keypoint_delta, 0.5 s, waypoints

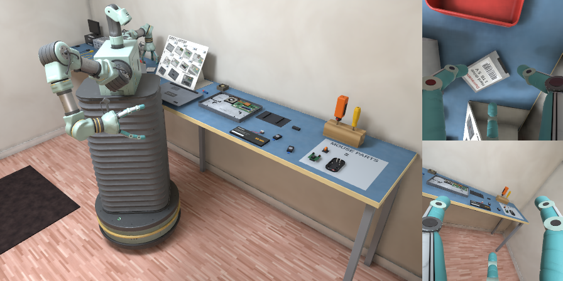R -306 688 1266, 86 8 50, 49 4 -87, 142, tips 0 -82 147, 71 41 147, -71 41 147. L -464 904 2565, 0 100 0, 5 0 100, 90, tips 0 53 146, 46 -26 147, -46 -26 146. Base. Camera 1788, 0 53 85, 100 1 0

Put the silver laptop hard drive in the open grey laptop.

L496551493498500504500500495t500500500i500501500m500500500 B500500500
